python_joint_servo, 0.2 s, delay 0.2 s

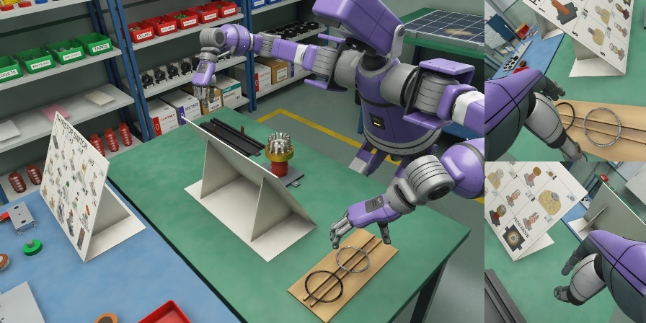R joints 146 96 -93 104 103 -75 -16, 436 -437 202, 0 0 -100, 91 42 0, 11, tips 15 29 124, 15 66 126, 7 44 74, -10 40 66. L joints 134 71 -100 99 109 -57 -26, 531 283 129, -1 0 -100, -65 76 1, 96, tips 15 10 124, 21 -104 125, 4 -104 125, -12 -105 122. Torso joints 338. Base. Camera 1094 594 794, -49 -65 -58, -76 64 -7
right.servo_j([2.545, 1.682, -1.625, 1.821, 1.793, -1.301, -0.275])
right.gripper.move(0.011)
right.move_thumb(0.015, 0.029, 0.124)
right.move_index(0.015, 0.066, 0.126)
right.move_middle(0.007, 0.044, 0.074)
right.move_ring(-0.010, 0.040, 0.066)
left.servo_j([2.335, 1.245, -1.743, 1.729, 1.909, -0.989, -0.460])
left.gripper.move(0.096)
left.move_thumb(0.015, 0.010, 0.124)
left.move_index(0.021, -0.104, 0.125)
left.move_middle(0.004, -0.104, 0.125)
left.move_ring(-0.012, -0.105, 0.122)
torso.move(0.338)
base.move(0.000, 0.000, 0.000)

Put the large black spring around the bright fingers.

right.servo_j([2.549, 1.683, -1.621, 1.820, 1.795, -1.306, -0.274])
right.gripper.move(0.010)
right.move_middle(0.006, 0.044, 0.074)
left.servo_j([2.148, 0.897, -1.717, 1.174, 2.205, -1.094, -1.110])
left.move_index(0.021, -0.104, 0.124)
torso.move(0.336)
